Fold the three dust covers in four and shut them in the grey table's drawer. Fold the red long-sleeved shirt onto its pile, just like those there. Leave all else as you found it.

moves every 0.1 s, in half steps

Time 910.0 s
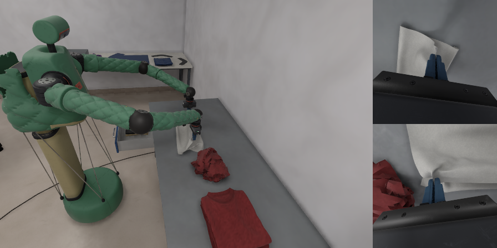C536 R529733521500600500471500596002e450630430 L519732607500600500598500522002e408649666

R540544509501508499500 L553546510
R536550508501506499500 L549550509
R533550505500506497500 L544550507e539532411
R527552506499508499500 L542554508
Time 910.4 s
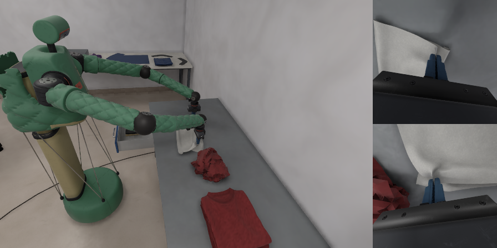C536 R537744522500600500476500597002e452638438 L530743608499600500598501522002e413654654

R524550506499506499500 L536554508
R516544503e508546560 L523548504
R509532502501502499500 L510534504
R500514503 L501516501
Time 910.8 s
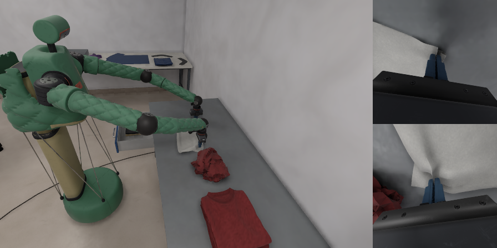C536 R540752523500600500478499598002e453643445 L535753609500600500598500522002e416659644

R496508499
L497496500
R497496500499500499500
hold
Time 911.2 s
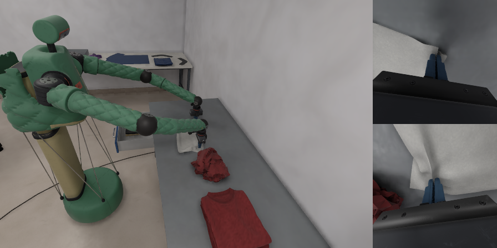C536 R540753523500600500478500598002e453644445 L535753609500600500598500522002e416660644

hold
hold
hold
R499496499 L504496498
R498498496 L510498498
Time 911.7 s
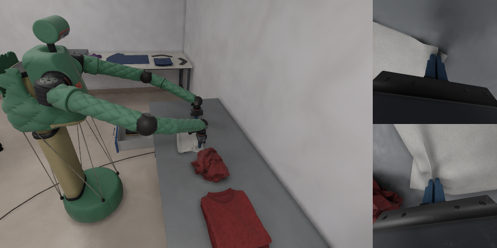C536 R540753523500600500478500598002e453644445 L536753609500600500598500522002e417660643

R500502494 L512498495
R498506496 L510498498500500500510
R497504500 L504496501
R496502502 L500496500500500500517
